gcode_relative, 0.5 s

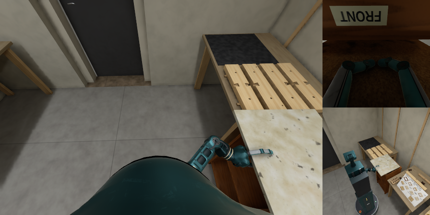R 262 -502 110, -2 -99 17, 86 7 50, 17, tips 0 -12 148, 12 7 149, -21 12 152. Base. Camera 103 -10 747, 58 -3 -82, -6 -100 0

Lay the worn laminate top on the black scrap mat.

G91 G1 X-0.3 Y0.5 Z0.5 A-4.9 B0.1 C-0.1 S2.2
M100 (index) -1.0 0.0 0.0
M100 (base) 75.1 0.0 -0.1
